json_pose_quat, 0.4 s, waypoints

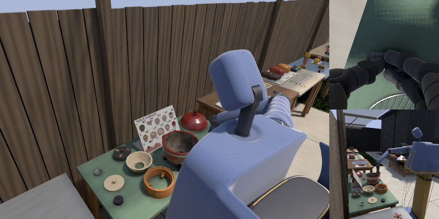R 598 -560 24, -3 -2 -100, 87 49 -3, 0, tips 0 -10 176, 15 10 178, -15 10 178. Base. Camera -221 448 1211, 71 -48 -51, -55 -84 3
{"arm": {"position": [0.598, -0.560, 0.024], "rotation": [0.007, -0.504, -0.864, 0.014], "gripper": 0.000, "thumb": [0.000, -0.010, 0.176], "index": [0.015, 0.010, 0.178], "middle": [-0.015, 0.010, 0.178]}, "base": [0.000, 0.000, 0.000]}

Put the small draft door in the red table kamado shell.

{"arm": {"position": [0.598, -0.560, 0.033], "index": [0.015, 0.009, 0.178], "middle": [-0.015, 0.009, 0.178]}}
